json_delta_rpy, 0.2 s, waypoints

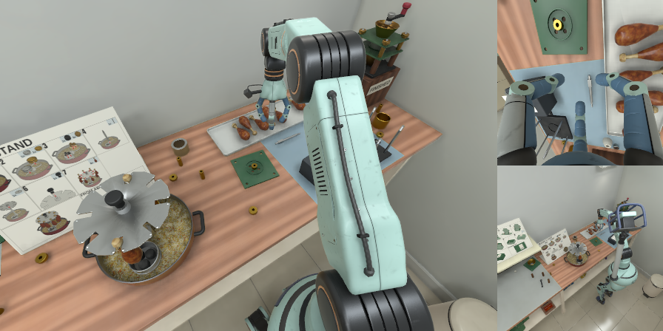R 520 -231 131, -22 10 -97, 74 -64 -23, 55, tips 0 -36 146, 31 18 146, -31 18 146. Base. Head -32 52. Camera 36 170 670, 52 -33 -79, -53 -85 0

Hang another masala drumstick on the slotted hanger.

{"arm": {"position": {"x": 55.2, "y": -81.6, "z": -30.0}, "rotation": {"roll": -7.0, "pitch": -14.4, "yaw": 20.6}, "thumb": {"thumb_x": 0.0, "thumb_y": 1.0, "thumb_z": 0.0}, "index": {"index_x": 0.2, "index_y": 0.0, "index_z": 0.0}, "middle": {"middle_x": 0.3, "middle_y": -0.2, "middle_z": 0.0}}, "base": {"forward": 0.1, "left": -0.2, "turn_left": 0.0}}
